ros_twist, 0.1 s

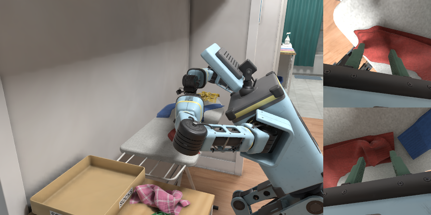R 443 -108 931, -1 1 -100, -27 -96 0, 56. L 376 174 909, 1 0 -100, 65 -76 1, 54. Base. Camera 162 1256 1466, 29 -90 -33, -95 -31 -1

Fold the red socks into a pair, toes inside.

right_twist: {linear: {x: -0.005, y: -0.071, z: 0.063}, angular: {x: 0.00, y: 0.00, z: 0.00}}
right_gripper: {position: 0.054}
left_twist: {linear: {x: -0.015, y: 0.014, z: 0.005}, angular: {x: -0.04, y: -0.04, z: 0.01}}
left_gripper: {position: 0.053}
cmd_vel: {linear: {x: 0.000, y: 0.000}, angular: {z: 0.00}}
